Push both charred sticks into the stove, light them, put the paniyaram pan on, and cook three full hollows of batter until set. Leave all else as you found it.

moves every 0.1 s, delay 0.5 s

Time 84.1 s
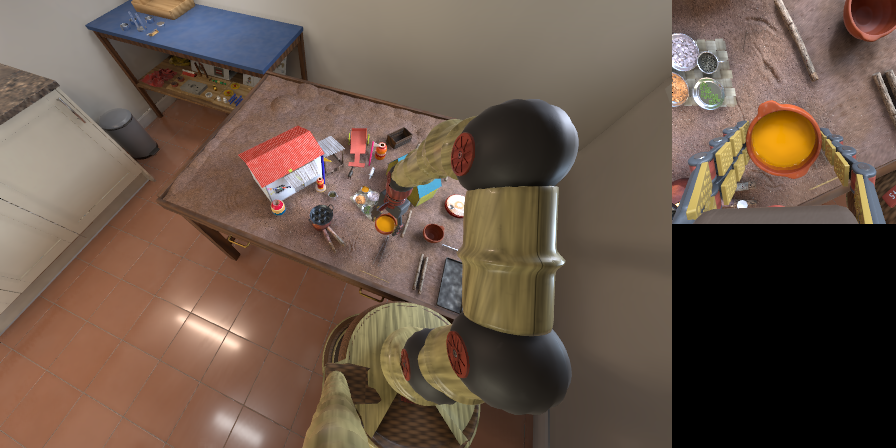C562 R544704359501600500566499425082e546550298 E504562

R495522501
R500514500
R501505500501500500500
hold
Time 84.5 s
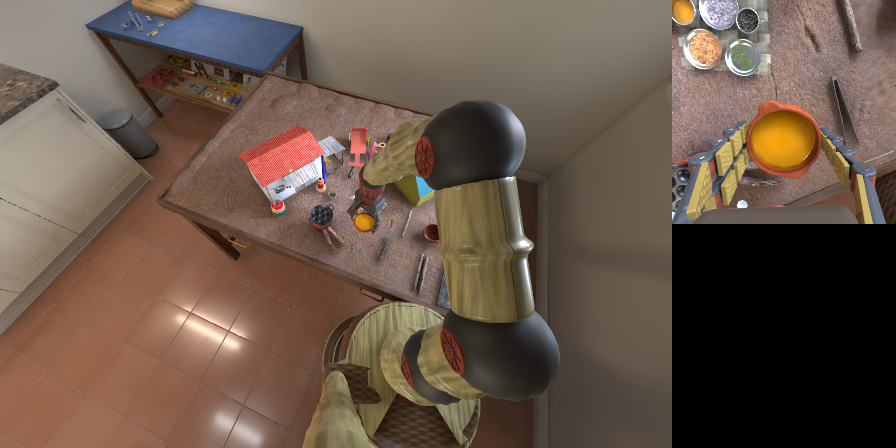C562 R526708362501600500571499429082e537555303 E504562

hold
hold
hold
R501498499
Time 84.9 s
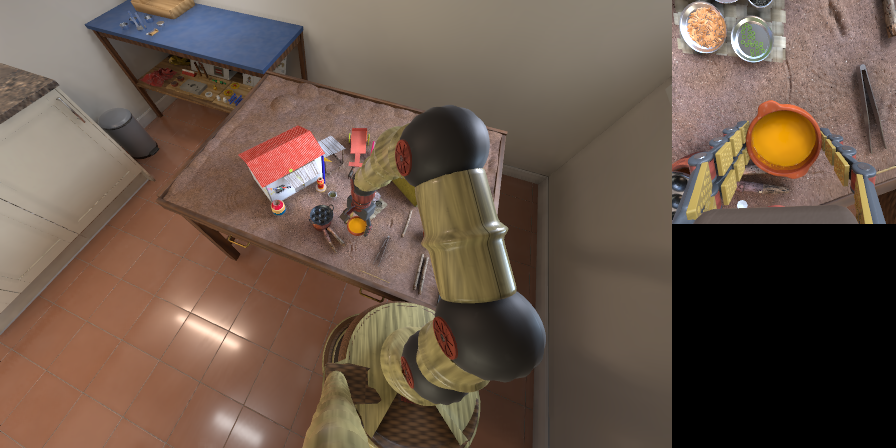C562 R523717363500600500571500430082e536559307 E504562

R502498499
R503498498
hold
R501498499
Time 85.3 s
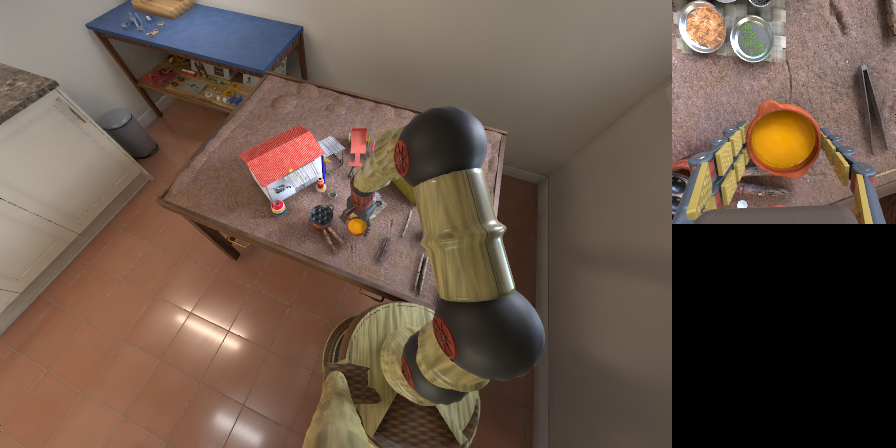C562 R523717363500600500571500430082e536559307 E504562

hold
hold
hold
hold
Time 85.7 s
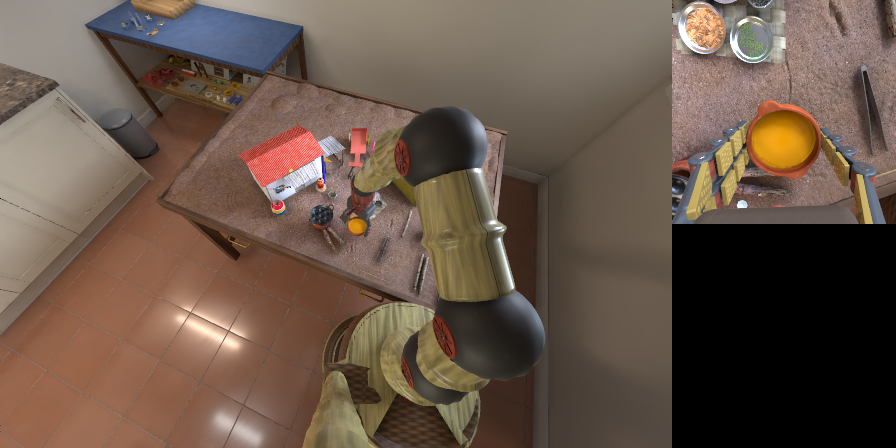C562 R524717363500600500571500430082e536559307 E504562

hold
R501501499
R501505499500499500500
R502509498
